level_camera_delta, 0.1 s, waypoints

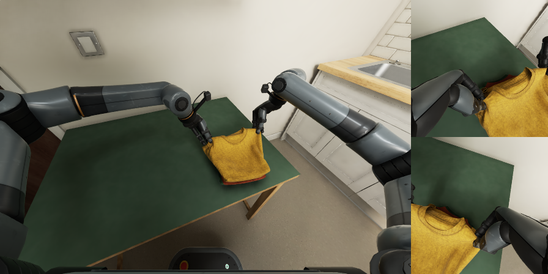R 223 408 439, -16 82 -54, -19 52 84, 0, tips 16 37 124, 24 49 124, 6 49 125, -13 47 121. L 16 412 390, 53 75 -39, 12 -52 -85, 0, tips 17 -38 124, 24 -51 125, 6 -50 126, -13 -47 121. Base. Head 0 46. Camera 525, 0 72 70, 100 0 0

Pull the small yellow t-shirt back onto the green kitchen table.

R501483495510499500500t505532485i499483492m500490494r500500500 L501482495508501508500t504469486i498518491m500511494r500500500 B500500500 E499500
